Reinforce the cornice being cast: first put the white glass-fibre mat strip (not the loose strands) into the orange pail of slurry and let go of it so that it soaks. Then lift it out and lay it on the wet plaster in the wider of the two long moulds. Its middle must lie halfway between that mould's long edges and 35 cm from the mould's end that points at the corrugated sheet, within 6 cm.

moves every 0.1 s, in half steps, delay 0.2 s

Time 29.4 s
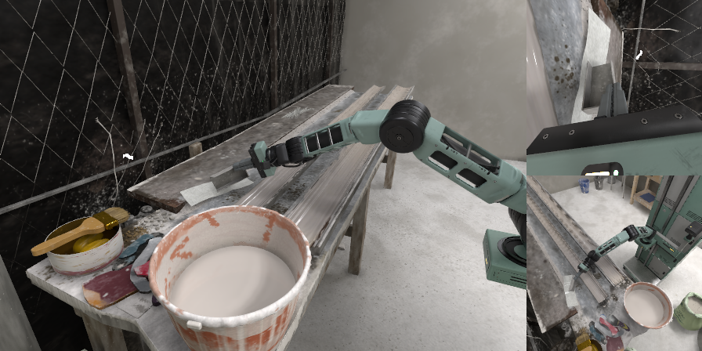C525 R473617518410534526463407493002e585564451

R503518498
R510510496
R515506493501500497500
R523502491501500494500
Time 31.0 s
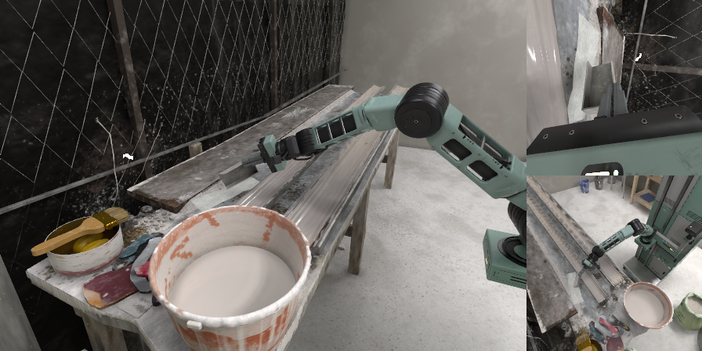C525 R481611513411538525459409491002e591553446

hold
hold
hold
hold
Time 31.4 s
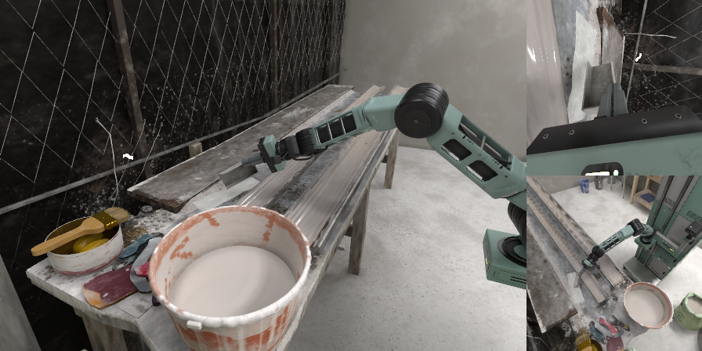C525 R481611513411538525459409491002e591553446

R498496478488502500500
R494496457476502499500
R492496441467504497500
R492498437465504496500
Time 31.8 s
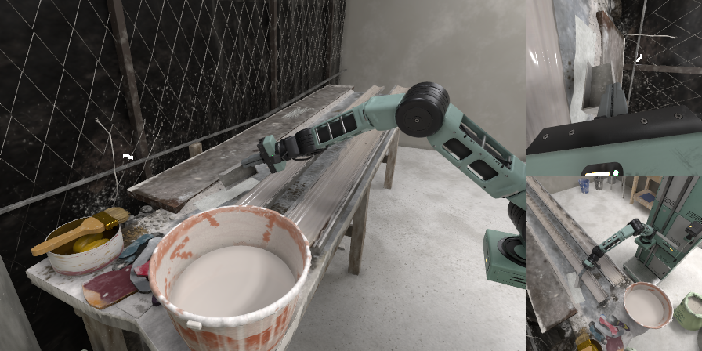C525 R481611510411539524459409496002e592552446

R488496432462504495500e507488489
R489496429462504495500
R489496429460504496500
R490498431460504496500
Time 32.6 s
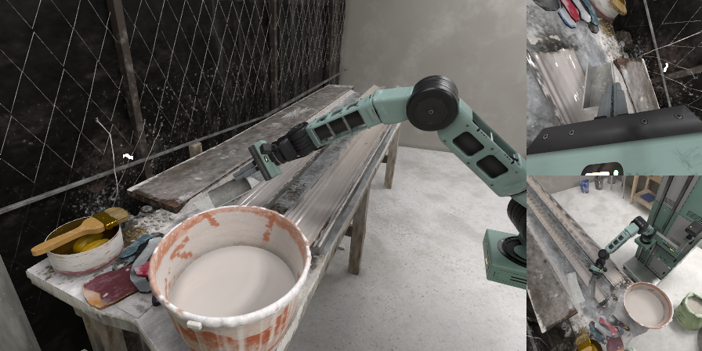C525 R476611482415552503455423546002e595547441

R490514426460504496500
R489518429460504496500
R488522427460504496500e487512487
R487524426460504496500
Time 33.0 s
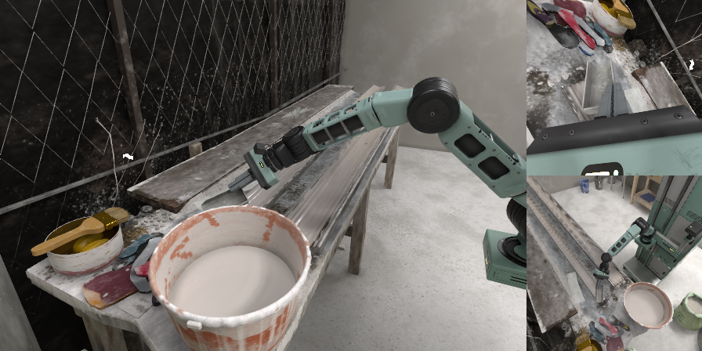C525 R474613468416554491454441566002e593548438

R489528425462504495500
R488528427463504497500
R488530423460504496500
R488528427460504496500
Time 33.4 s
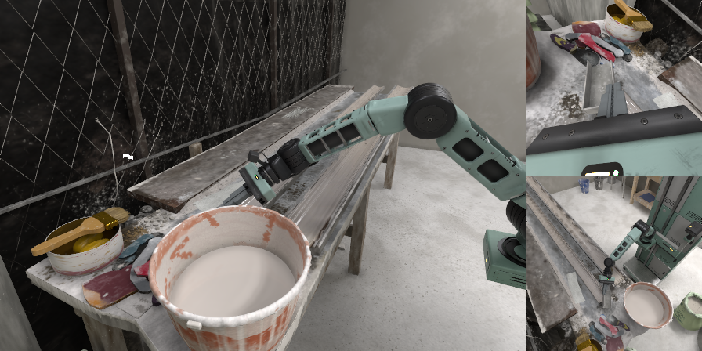C525 R471619452418553478455463581002e591550436

R489526429463502497500
R491530433467502497500
R497532438476502499500
R500534443485502498500e487514487
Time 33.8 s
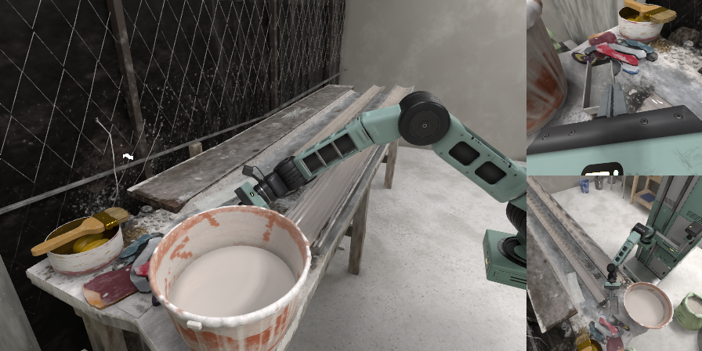C525 R468626438418547467457488589002e587554436

R503534451490502499500e488514484
R502532458493500500500e488514489
R505528474496500500500e490512495
R505520485
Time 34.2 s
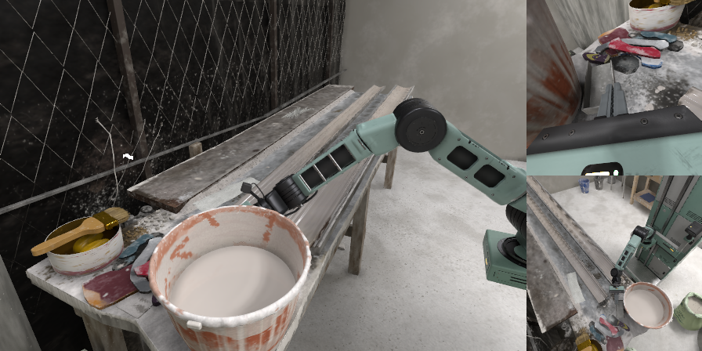C525 R468633427418544463458499591002e585558434

R503510493
hold
hold
hold
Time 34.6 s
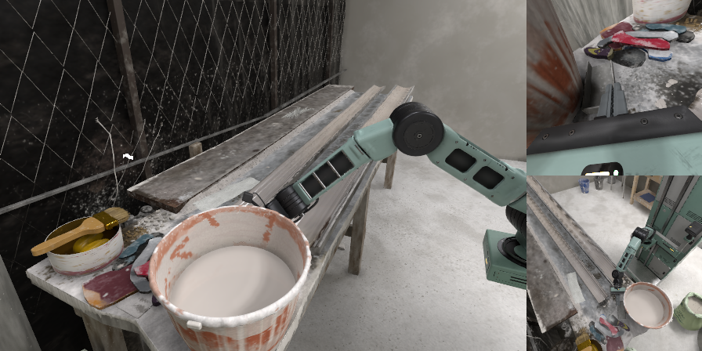C525 R468637424418544462458500591002e583559433

R502498499500500500525
hold
hold
hold
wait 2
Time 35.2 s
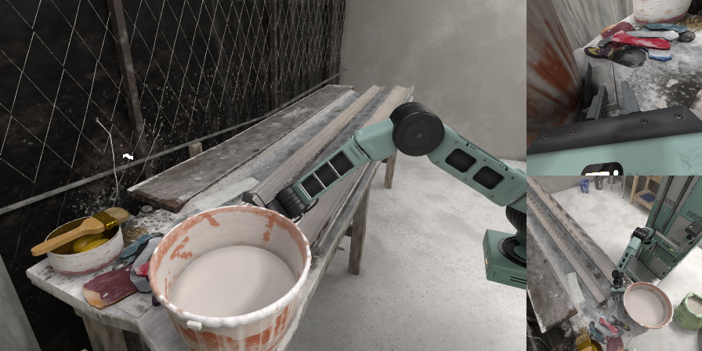C525 R468637424419544462458500591027e583560433

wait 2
R515474509
R530454522503500501500
R531446539511502503500
R525458548520502502504
R518464555530500503500
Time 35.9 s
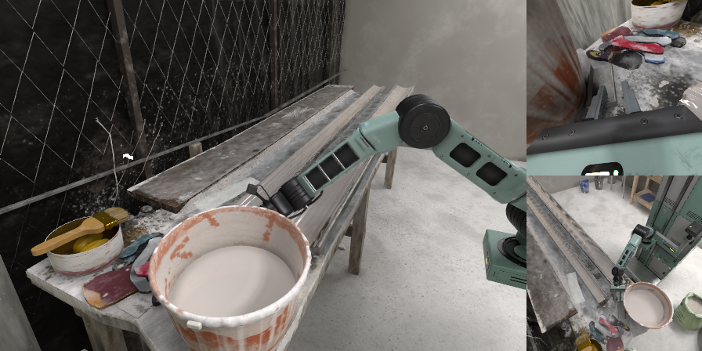C525 R472631427418544463458498591027e586555434

R513472555537500503507
R512478554540500504500
R513482551540498504500
R513484551540496501500
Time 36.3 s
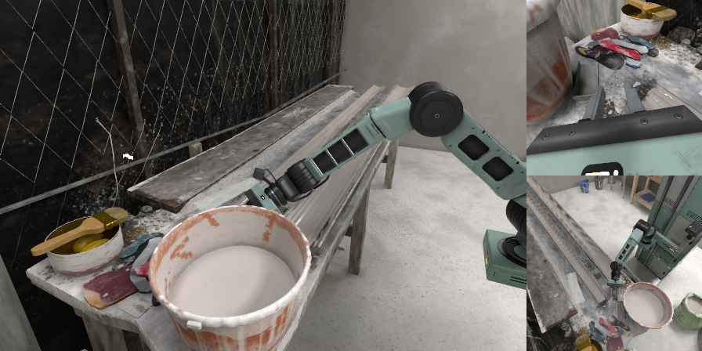C525 R475625438417549474459477588034e592549434

R510484550539494499505
R509486549539494499500
R511488548539492499500e504494488
R510486546538492497500
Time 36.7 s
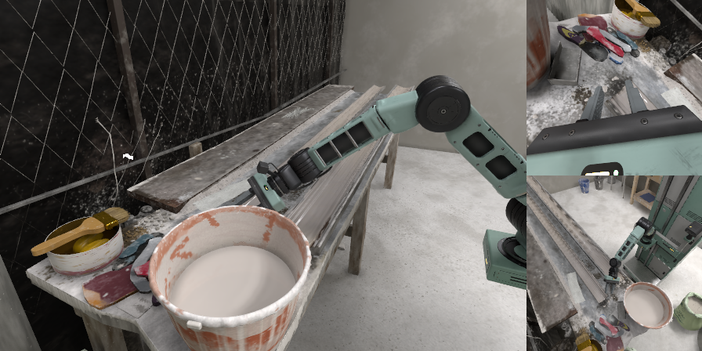C525 R477622449417554486456453577039e594546433

R509486549539492495504
R509488549538492493500
R510490546538490493500
R511492548537488491500
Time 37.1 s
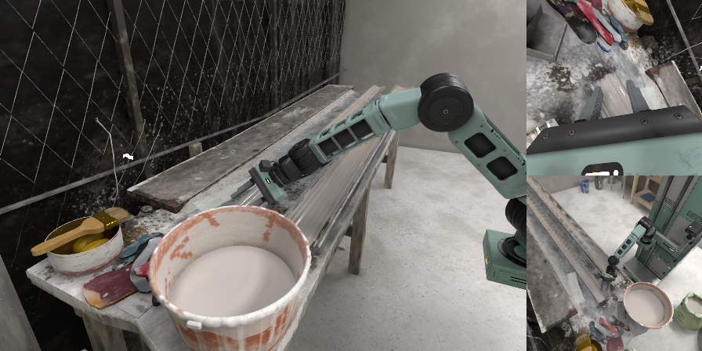C525 R479620459419559497450435558043e595545431

R509492549537488491505
R508492547536488490500
R508494547536486490500
R509494549535486488500
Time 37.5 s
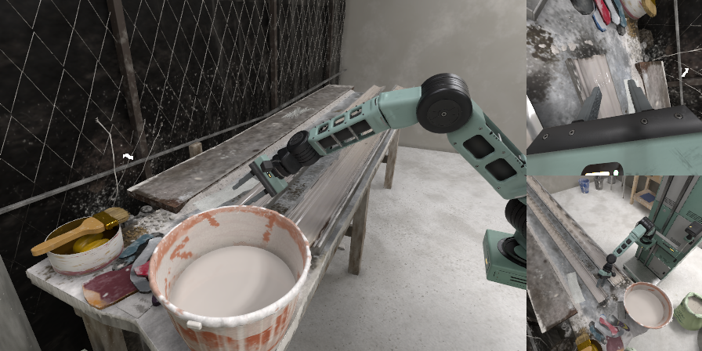C525 R481619470423563506442426535048e595545430

R510496550534486486504
R508496547534484486500
R508496547534484486500
R509498549533484484500
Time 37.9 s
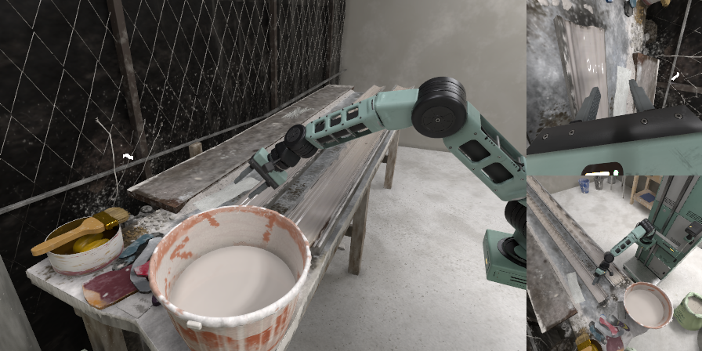C525 R482618480428568515433426509052e592547429

R506496548532482483505
R506498548531482481500
R509500549531482481500
R508500547529482482500
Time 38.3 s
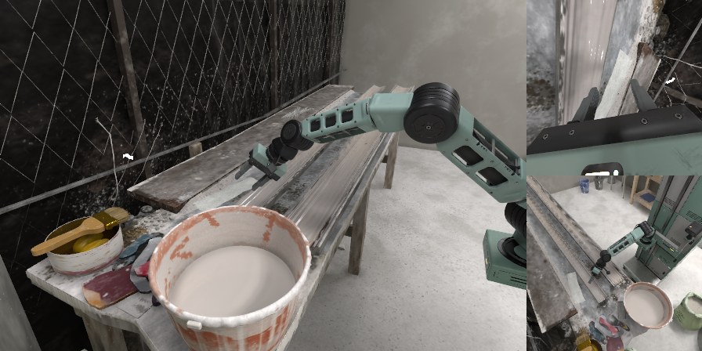C525 R483618490433571522425435484057e590550430

R507500550528480480504
R506500551527480479500
R507502550527480479500e481530519
R506502548525478480500e482532521
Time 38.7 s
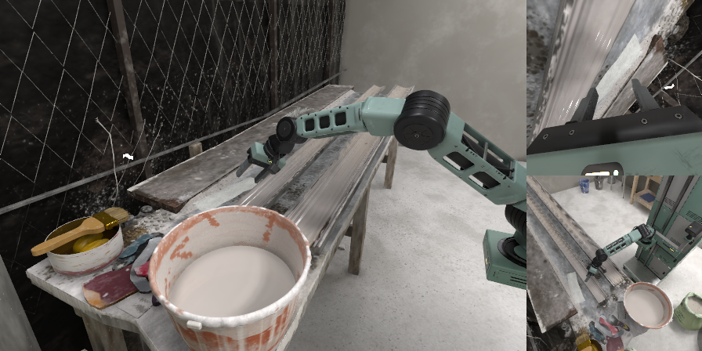C525 R484618501440575528421452461061e586555433

R506504551524478478504
R506506551523478476500
R506504548521476477500
R507504550520476478500
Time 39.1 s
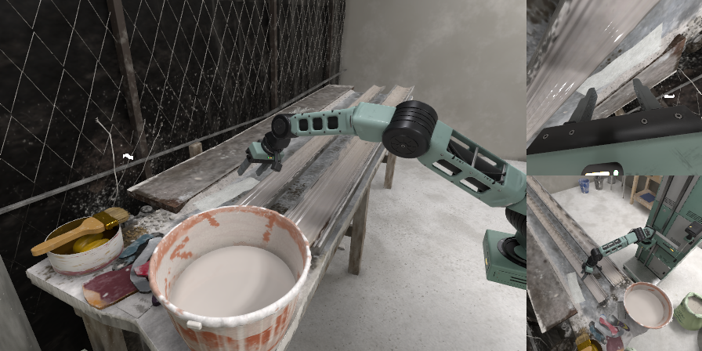C525 R485619511448578533423473442065e583562438

R505506546520478478503
R503506538516482483500
R502502527511486488500
R502498515506492494500
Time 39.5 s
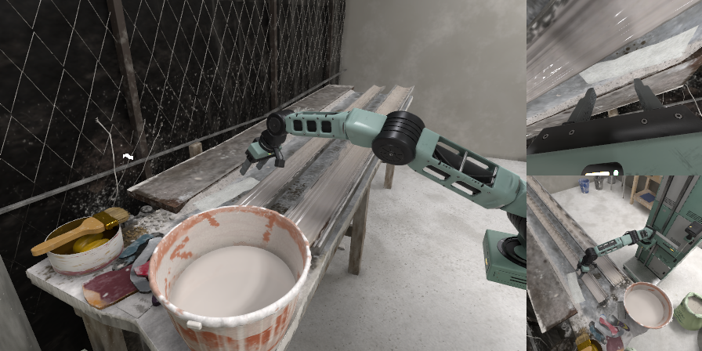C525 R486621521455581537431494427068e580570446

hold
R502498499500500500500
hold
hold
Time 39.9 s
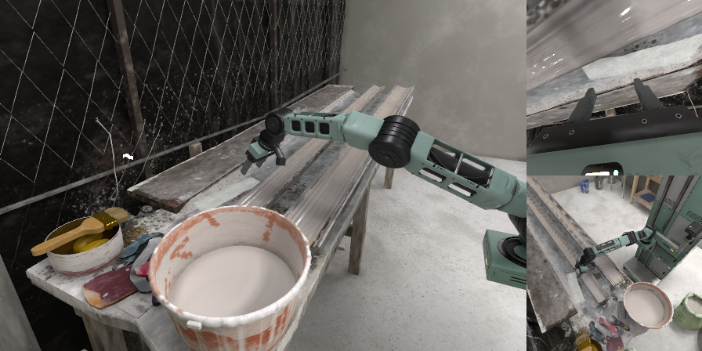C525 R486622524456582537435500424068e580573450

R487520510505500504500
R473546524508500509500
R465564531509500511500
R467560530509500511500
R475546520508500509500
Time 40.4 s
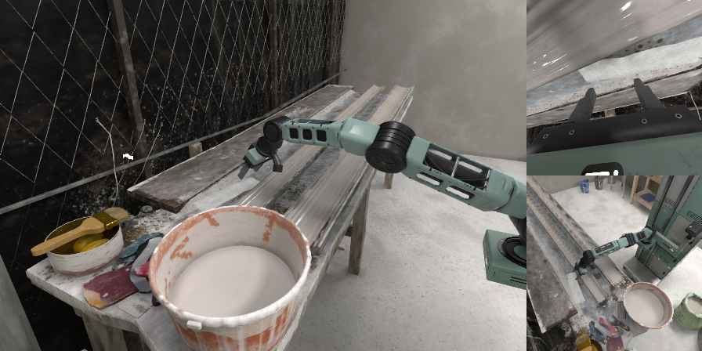C525 R483628528453579540435500424068e579577452

R486532511
R493520504502500503500
R498518501
R500518500
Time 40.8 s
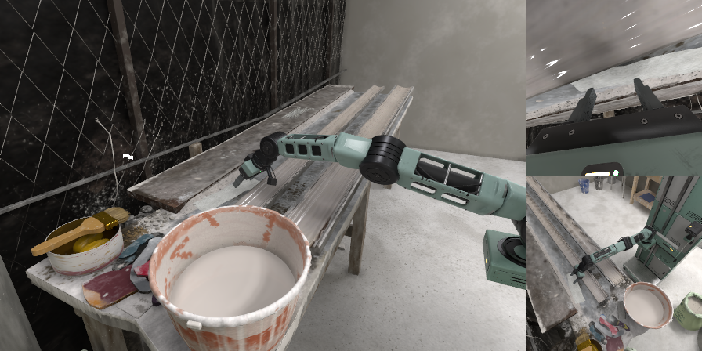C525 R478638532450575543435500424068e576587456

R501518497
R502510499
hold
hold
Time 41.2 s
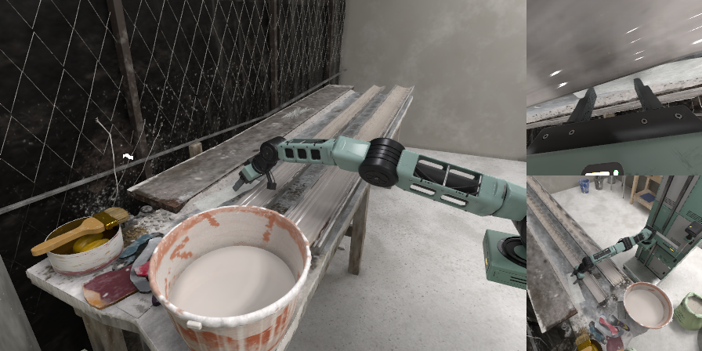C525 R478641532449574544435500424068e576589456

R502504499500500500496
hold
R503504498499500498496
hold
R502504499499500498496
hold
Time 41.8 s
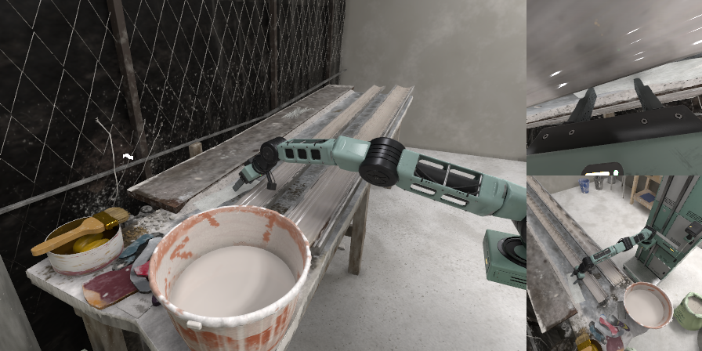C525 R478641532449574544435500424064e576589455

R502504499500500500496
hold
R503504498499500498496
hold
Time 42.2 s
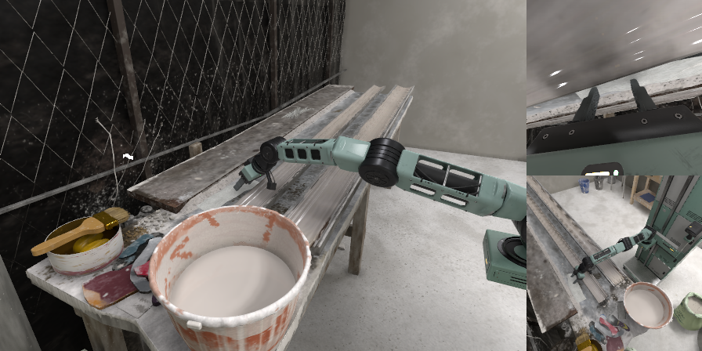C525 R477641532449574544435500424056e576589456

R503504498499500498496
hold
R502504499500500500496
hold
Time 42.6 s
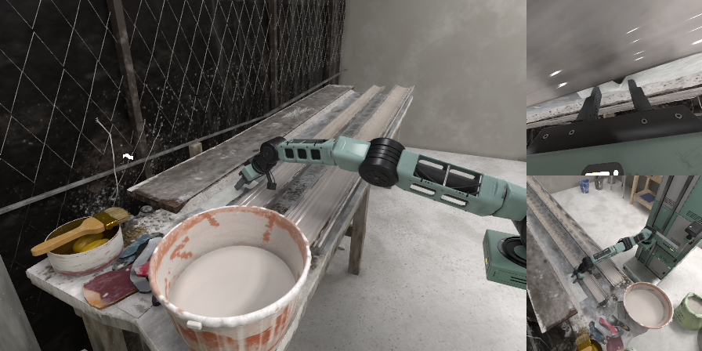C525 R477641532449574544435500424049e576589456

R503504498499500498496
hold
R503504498499500498496
hold
